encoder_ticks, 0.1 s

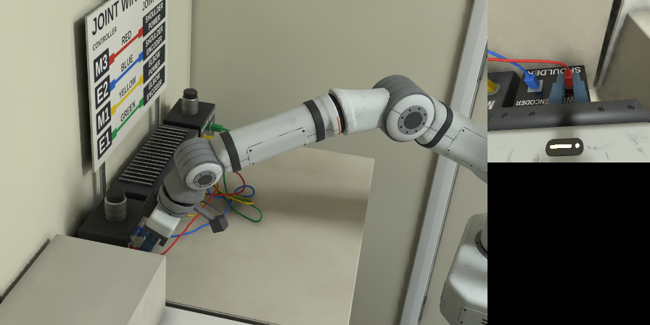R joints -42 54 54 -16 51 38, 678 499 57, 42 9 -90, -22 98 0, 13. Torso joints 380. Camera 103 1393 868, 35 -79 -50, -90 -43 6
1566,2663,2657,1867,2631,2475,13,380

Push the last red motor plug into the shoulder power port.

1566,2662,2656,1873,2637,2472,27,380
